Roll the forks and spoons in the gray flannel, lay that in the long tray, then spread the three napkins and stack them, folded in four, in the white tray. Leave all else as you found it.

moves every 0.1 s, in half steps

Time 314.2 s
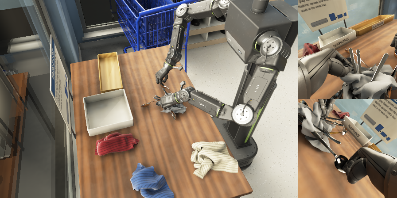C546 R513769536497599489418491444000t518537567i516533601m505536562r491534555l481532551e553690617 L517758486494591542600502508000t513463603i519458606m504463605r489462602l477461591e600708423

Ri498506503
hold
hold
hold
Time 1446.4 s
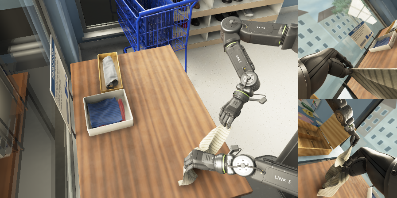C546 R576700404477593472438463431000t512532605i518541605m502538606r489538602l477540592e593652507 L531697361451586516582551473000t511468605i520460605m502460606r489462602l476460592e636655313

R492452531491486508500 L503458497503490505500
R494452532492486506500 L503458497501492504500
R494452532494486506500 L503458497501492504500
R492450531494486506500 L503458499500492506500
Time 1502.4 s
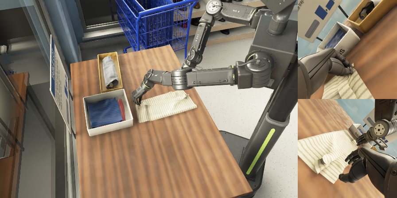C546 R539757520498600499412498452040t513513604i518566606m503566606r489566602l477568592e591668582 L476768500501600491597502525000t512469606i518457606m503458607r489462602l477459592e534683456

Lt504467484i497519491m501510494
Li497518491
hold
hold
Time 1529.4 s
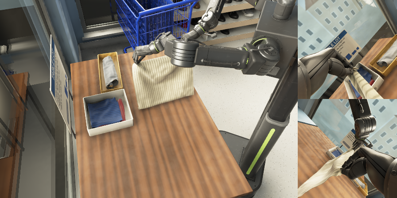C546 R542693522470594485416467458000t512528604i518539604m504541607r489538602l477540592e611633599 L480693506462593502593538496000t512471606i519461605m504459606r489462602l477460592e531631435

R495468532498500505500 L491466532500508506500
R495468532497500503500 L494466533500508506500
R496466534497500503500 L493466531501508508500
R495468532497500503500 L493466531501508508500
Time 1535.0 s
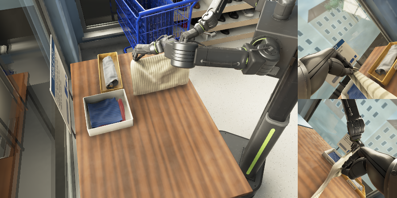C546 R542694526463591481419458459000t512528604i518539604m504541607r489538602l477540592e617641604 L479694509454588509587547484000t512471606i518461604m504459606r489462602l477460592e530632435

R518512452e467518483 L511514451
R518516452 L511514451
R516518453 L511516453
R516524453 L511524453
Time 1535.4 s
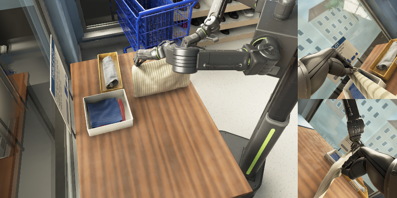C546 R544696518463591481419458459000t512528604i518539604m504541607r489538602l477540592e612645601 L481696502454588509587547484000t512471606i518461604m504459606r489462602l477460592e531633428

R516528453499498498500 L511528453497500499500
R517532455499498496500 L512534454
R517536457500498494500 L510536455499500498500e506534461
R517538457 L510538455499500498500e507538463
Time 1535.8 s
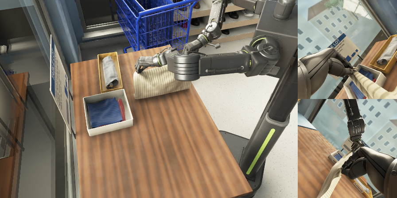C546 R546702511465592481418460459000t512528604i518539604m504541607r489538602l477540592e607650598 L483702494455589508587546484000t512471606i518461604m504459606r489462602l477460592e532636422

R515540457500498494500 L509538453499500496500e509536462
R515540455 L511538453e511534457
R517540455498498494500 L511538453e513538456
R517538455498498494500 L512538454499498498500
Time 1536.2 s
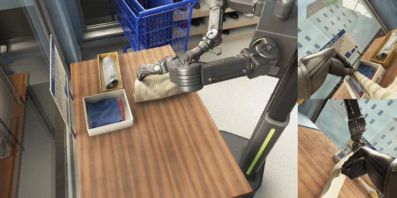C546 R547708503467592480418462458000t512528604i518539604m504541607r489538602l477540592e602656593 L484708487456590508588544483000t512471606i518461604m504459606r489462602l477460592e534642414

R517540457500498494500 L510540455
R517540457e474530467 L510538455499500498500e512530465
R517540457500496496500 L510540455499500496500e518534463
R517540457500496496500 L510538455
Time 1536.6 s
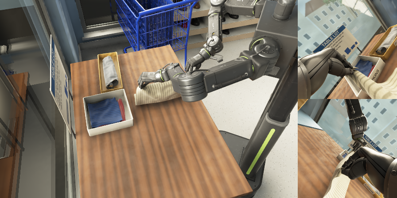C546 R549715496470593479417464457000t512528604i518539604m504541607r489538602l477540592e598662587 L486715480458590507589543484000t513471606i519461605m504459606r489462602l477460592e536647408

R517538457500496494500 L512538454
R517538457 L512538454499500498500
R517540457498498494500 L512538454
R517540457498498494500 L511538457499500496500
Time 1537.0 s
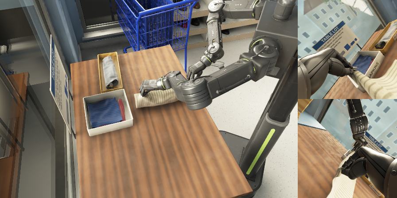C546 R551720490472594479417466456000t512528604i518539604m504541607r489538602l477540592e595668582 L488720473459591507589542483000t513471606i519461605m504459606r489462602l477460592e539650402

R516540459 L510538455
R517540457500498496500e485530461 L511538457e519524473
R517540457500498496500 L512540454499500498500
R517540457500498494500 L510538455499500498500
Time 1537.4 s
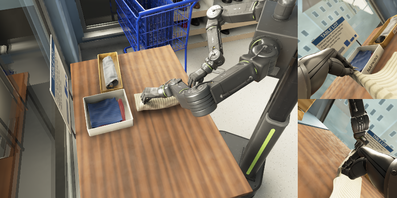C546 R553728482475594478417468455000t512528604i518539604m504541607r489538602l477540592e592674575 L490728465461592507590540483000t513471606i519461605m504459606r489462602l477460592e543654397

R517538457500496494500 L510538455499500496500
R517538457 L510538455
R518538458498496494500 L512540454
R518540458498498494500 L510538455497500499500
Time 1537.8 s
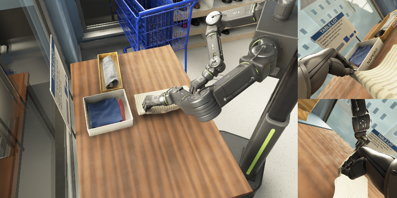C546 R555734474479595477416470454000t512528604i518539604m504541607r489538602l477540592e591679569 L492734458462592507591538483000t513471606i519461605m504459606r489462602l477460592e546656394

R517540457498498494500e496528457 L512538454499500498500
R517540457500498496500 L510538455499500498500
R517538457500498496500 L510538455499498498500
R517538457500498494500 L510538455e516514485
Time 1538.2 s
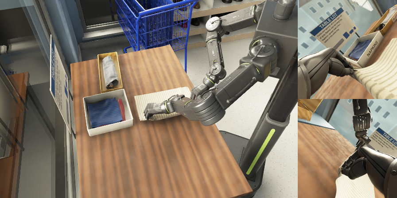C546 R557741467481595477416472454000t512528604i518539604m504541607r489538602l477540592e591684562 L494741450464593507592537483000t513471606i519461605m504459606r489462602l477460592e548657391

R518538458500498494500 L511536457499500498500e518516484
R517536461 L510536460499500496500
R516532466499498496500 L509530462
R513524473499498496500 L506524472
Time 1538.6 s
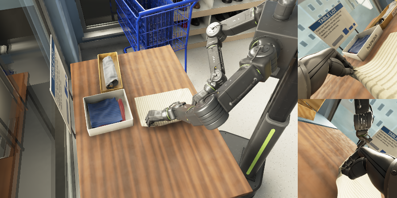C546 R558747461484596476416474453000t512528604i518539604m504541607r489538602l477540592e591688556 L495746444466594506592535483000t513471606i519461605m504459606r489462602l477460592e551659388

R512518482e509520484 L505516479
R509510490e507514491
Re507510495
hold
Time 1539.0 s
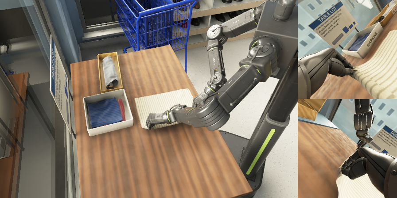C546 R559748459485596476416474453000t512528604i518539604m504541607r489538602l477540592e592691553 L496748442466594506592535483000t513471606i519461605m504459606r489462602l477460592e552660388

hold
hold
R504498505 L497496503
R504494509 L497492508
R502488516 L495488515
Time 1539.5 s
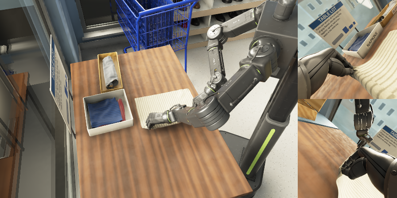C546 R559748459485596476416474453000t512528604i518539604m504541607r489538602l477540592e592691554 L496748442466594506592534483000t513471606i519461605m504459606r489462602l477460592e551660388

R501484523 L494482522
R497480531 L491478532
R497476536 L489474539
R494474539 L488474541
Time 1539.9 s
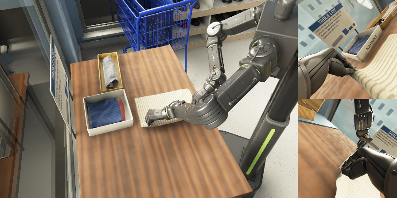C546 R558745464485596476416474453000t512528604i518539604m504541607r489538602l477540592e592688558 L495745447466594506592534483000t513471606i519461605m504459606r489462602l477460592e550659389

R496474540 L488472541
R495476541 L488474541
R495478541 L489474543
R495480543e498468538 L488478546
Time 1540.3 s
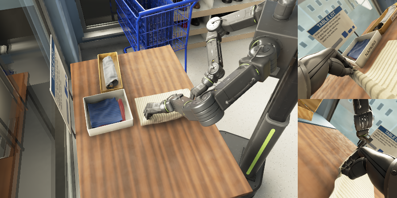C546 R556741470485596475416474453000t512528604i518539604m504541607r489538602l477540592e592684565 L493741454466594506592535483000t513471606i519461605m504459606r489462602l477460592e548659392

R494484545 L488482546
R495488547 L489486547
R493492548 L487488548e473498536
R493492548 L487490548
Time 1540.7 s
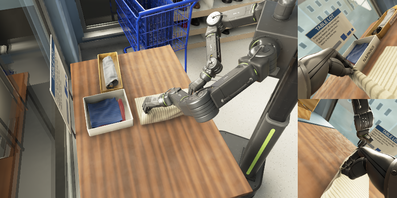C546 R554739478485596475416474453000t512528604i518539604m504541607r489538602l477540592e593680571 L491739462466594506592534483000t513471606i519461605m504459606r489462602l477460592e544660397

R493492548 L487490548
R493494548502500499500 L487494548500498500500
R493496548504500500500 L485496549502498499500
R493502548508500499500 L486500551505496496500
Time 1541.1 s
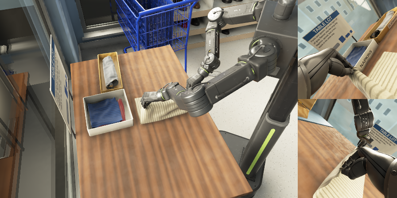C546 R552737485484596476416474453000t512528604i518539604m504541607r489538602l477540592e595677577 L489738470466594506593534484000t513471606i519461605m504459606r489462602l477460592e540660403

R494508550511502500500 L486504551506494493500
R493512548515504500500 L486508551509492490500
R493514548518506502500e498478512 L486512551511490489500
R493516548520506501500 L486514551513490489500
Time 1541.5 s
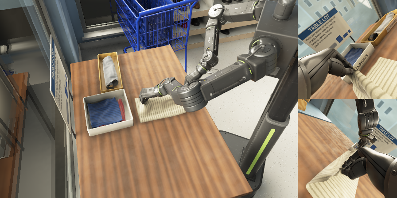C546 R550739493483597483415477452000t512528604i518539604m504541607r489538602l477540592e596674580 L487739478471595509595530489000t513471606i519461605m504459606r489462602l477460592e537662410

R492516550520504501500 L486516551515488488500
R493518548518504502500 L485516549513490489500
R493518548516504502500 L487518548512490491500e486516553
R494522545513504501500 L488518546508492493500
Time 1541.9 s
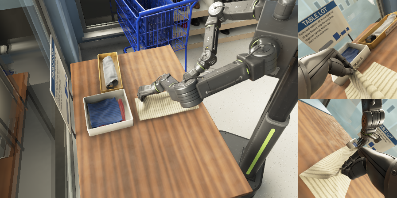C546 R548742502482598494414481453000t512528604i518539604m504541607r489538602l477540592e596671581 L484742486477596515597524496000t513471606i519461605m504459606r489462602l477460592e535665418

R495524543 L489522543
R494526539 L490524540503498497500
R495528536 L491526538
R497528536502500499500 L492526535
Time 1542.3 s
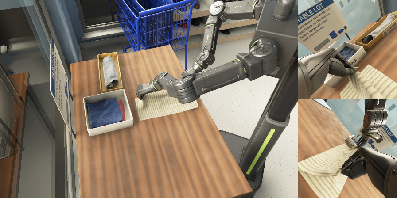C546 R547746508482598497414483453000t512528604i518539604m504541607r489538602l477540592e598672583 L483746493480596517598521499000t513471606i519461605m504459606r489462602l477460592e534667425

R497528536 L491526536
R496528534e507502508 L492526533501498502500
R497528531504500499500 L492524533
R498526529506500500500 L494522528504496500500
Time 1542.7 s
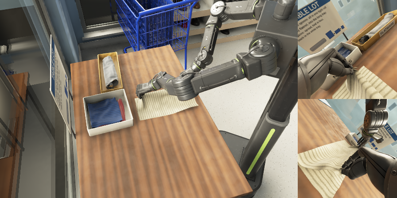C546 R546751514482598498413483453000t512528604i518539604m504541607r489538602l477540592e600673585 L481751499480596517598521499000t513471606i519461605m504459606r489462602l477460592e534671432

R499522524508502499500 L494522524506494498500
R499522520511502500500 L495522519507492495500
R500522517513502499500 L494520517507490495500
R501522514514500499500 L495518515507490495500e504514533
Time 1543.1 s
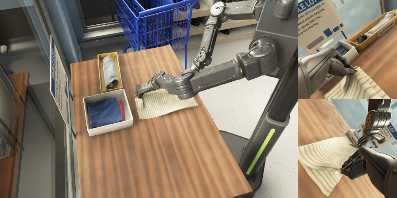C546 R545754518482598504413486453000t512528604i518539604m504541607r489538602l477540592e600673585 L480754503481596520598518504000t513471606i519461605m504459606r489462602l477460592e535674437

R501520513514500499500 L496518517507490497500e506512532
R501518513514502499500 L497516514507492497500
R503518512513502499500 L496516512507492497500
R504514509510502498500 L497512508
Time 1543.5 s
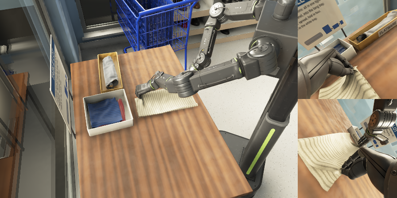C546 R544757520482598511413490452000t513528604i518539604m504541607r489538602l477540592e598673583 L480758506483596523598516509000t513471606i519461605m504459606r489462602l477460592e536676441

R504510505 L498508505504496499500
R503506503504500499500
L500500500500498500500
hold
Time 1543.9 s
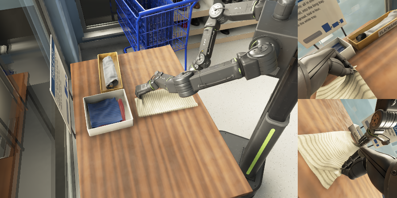C546 R544759521483597514413491452000t513528604i518539604m504541607r489538602l477540592e598674582 L480759507483596524598515511000t513471606i519461605m504459606r489462602l477460592e536677442

R504500500
hold
hold
R507492491 L503490490
R510482483 L505482481
